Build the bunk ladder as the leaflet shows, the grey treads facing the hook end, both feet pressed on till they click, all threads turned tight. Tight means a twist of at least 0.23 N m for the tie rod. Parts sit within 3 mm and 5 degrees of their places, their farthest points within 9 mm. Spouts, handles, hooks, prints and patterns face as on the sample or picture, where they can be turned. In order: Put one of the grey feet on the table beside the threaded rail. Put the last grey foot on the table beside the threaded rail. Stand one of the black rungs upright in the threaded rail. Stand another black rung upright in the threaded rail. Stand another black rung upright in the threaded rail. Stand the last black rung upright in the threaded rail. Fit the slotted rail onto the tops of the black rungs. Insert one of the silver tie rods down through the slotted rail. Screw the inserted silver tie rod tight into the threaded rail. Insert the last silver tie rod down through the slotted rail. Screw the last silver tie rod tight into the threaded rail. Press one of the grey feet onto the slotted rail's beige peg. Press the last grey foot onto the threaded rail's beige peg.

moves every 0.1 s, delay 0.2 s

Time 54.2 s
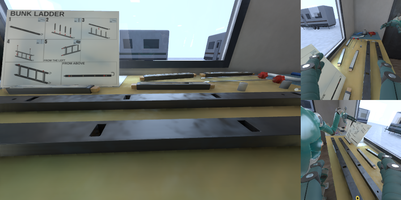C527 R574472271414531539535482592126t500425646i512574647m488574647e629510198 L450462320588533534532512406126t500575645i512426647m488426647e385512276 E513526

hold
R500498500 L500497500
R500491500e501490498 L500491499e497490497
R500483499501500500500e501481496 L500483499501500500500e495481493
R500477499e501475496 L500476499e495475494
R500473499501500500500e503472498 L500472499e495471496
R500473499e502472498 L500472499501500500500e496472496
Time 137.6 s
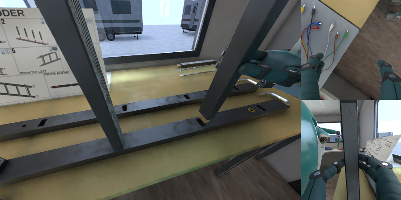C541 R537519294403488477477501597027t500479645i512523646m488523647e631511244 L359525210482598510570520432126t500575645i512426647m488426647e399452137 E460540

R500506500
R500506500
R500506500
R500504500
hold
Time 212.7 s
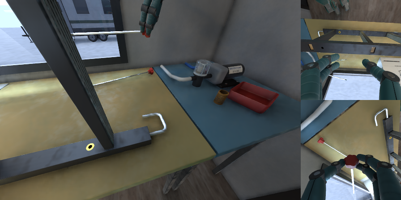C541 R498507351463592488474477406023t500479645i512522646m488516647e587464330 L441471268493597523404500472055t500536646i512465646m488464646e396440205 E460540

R498464484487514500500
R497464484487514500500
R497464484487514500500
R497464484487513499500
R497465484487513499500
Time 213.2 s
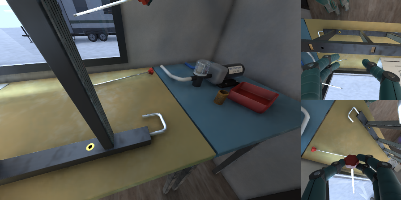C541 R496487343459588477450458424023t500479645i512522646m488516647e586457330 L441471268493597523404500472055t500536646i512465646m488464646e396440205 E460540

R496465483487513499500
R495465482486513498500
R494466481486512498500e493487501
R493468481486512497500
R493468480486512497500
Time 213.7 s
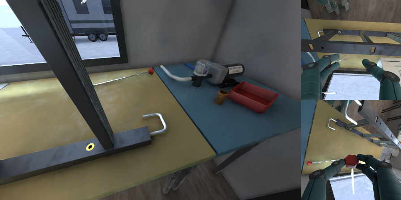C541 R494467333455583466433444452023t500479645i512522646m488516647e583451331 L441471268493597523404500472055t500536646i512465646m488464646e396440205 E460540

R492467479486511497500
R492469479486511497500
R491471478485511496500
R490471477485511496500
R489472477485510496500
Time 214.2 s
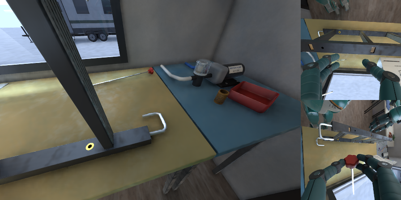C541 R490449321452576456421440484023t500479645i512522646m488516647e577446331 L441470268493597523404500472055t500536646i512465646m488464646e396440205 E460540

R488473477485510496500
R488473476484509495500e490489499
R488474476484509495500
R487474476484509495500
R487477476484508494500
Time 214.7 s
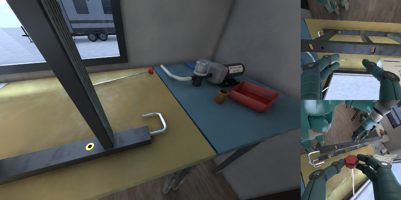C541 R484434308449566445416448516023t500479645i512522646m488516647e571441331 L441471268493597523404500472055t500536646i512465646m488464646e396440205 E460540

R488476476484507494500
R488476476484506494500
R488476477483506495500
R488477477483505495500e482504503
R488478478482504495500e476510505
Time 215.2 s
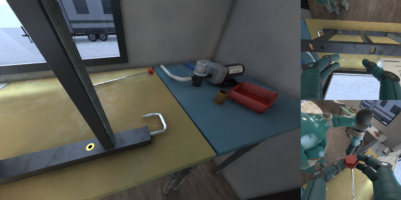C541 R477422296448555435415465539023t500479645i512522646m488516647e565437331 L441471268493597523404500472055t500536646i512465646m488464646e396440205 E460540

R488480480482503495500e475513505
R489479480482502495500e476512503
R489479479482502495500e476513502
R490480481483503496500e478513502
R494489489489502497500e486510501
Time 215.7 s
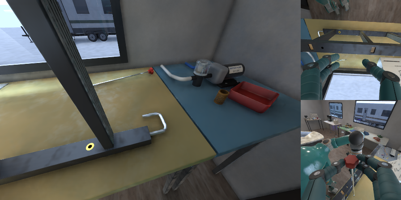C541 R471409283447537424416489553023t500479645i512522646m488516647e553441333 L441471268493597523404500472055t500536646i512465646m488464646e396440205 E460540

Re495504500
R501498499
hold
hold
hold
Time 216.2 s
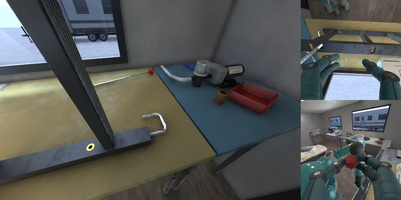C541 R468404278447527420417502556023t500479645i512522646m488516647e547445333 L441471268493597523404500472055t500536646i512465646m488464646e396440205 E460540

hold
R500499499
hold
R499500500
hold
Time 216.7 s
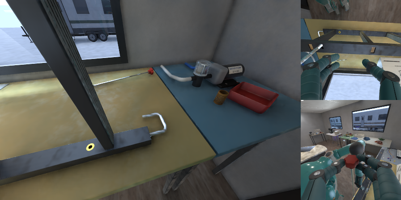C541 R468404277447527420417502556023t500479645i512522646m488516647e547445333 L441471268493597523404500472055t500536646i512465646m488464646e396440205 E460540

hold
E506492
Rt500532484m500473487 E524468
E547436
E568407
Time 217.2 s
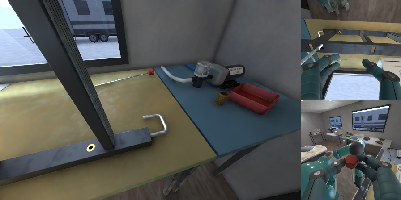C540 R468404278446527421418502557023t500479645i512522646m488516647e548446332 L442471269493597523404500473055t500536646i512465646m488464646e396440206 E461539

E578394
E573401
E554427
hold
hold
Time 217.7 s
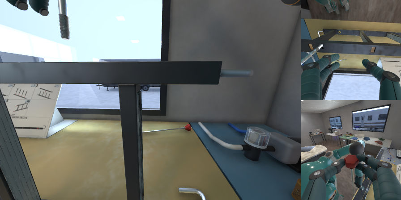C510 R489416285420527446445502583023t500479645i512522646m488516647e583457306 L461483287502597524401500511055t500536646i512465646m488464646e395452246 E482510

hold
hold
hold
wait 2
R500503501501500499500
R499507503502500497500
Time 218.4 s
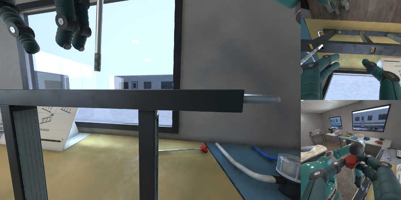C507 R492417286418527450448502586023t500479645i512522646m488516647e587458303 L463484289503597524401500515055t500536646i512465646m488464646e395453251 E485506

R499509504503500496500
R499508503503500496500
R499505501
hold
hold
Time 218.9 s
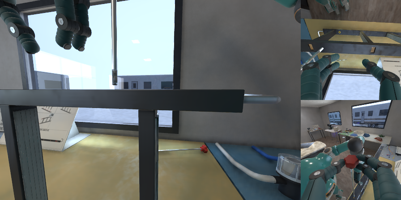C507 R491421288419534451449501586023t500479645i512522646m488516647e586458303 L463484289503597524401500515055t500536646i512465646m488464646e396453251 E485506

hold
R501500500
R502501500
R502503500
R501504500
R500504500
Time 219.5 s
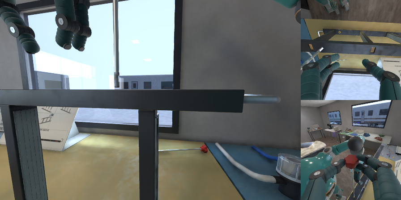C507 R492422288419534451449501586023t500479645i512522646m488516647e587458303 L463484289503597524401500515055t500536646i512465646m488464646e395453251 E485506

R500503500
R500502500
hold
hold
hold
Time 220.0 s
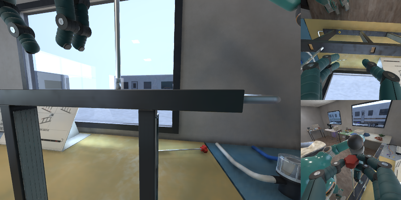C507 R492423288419534451449501586023t500479645i512522646m488516647e587459303 L463484289503597524401500515055t500536646i512465646m488464646e395453251 E485506

R500506500
R500513500
R500517500
R500518500
R500526500e511514499
R500535501
